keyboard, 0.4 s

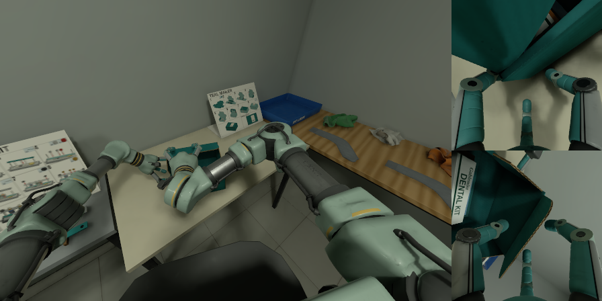R -154 377 425, -25 30 92, -8 -95 29, 69, tips 0 -43 146, 36 21 146, -37 22 147. L -286 573 506, 55 79 27, 17 21 -96, 71, tips 0 43 147, 37 -21 146, -38 -21 147. Base. Camera 1412, 0 65 76, 100 0 0

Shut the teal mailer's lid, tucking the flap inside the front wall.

R> d1 r22 s14 k17 l5
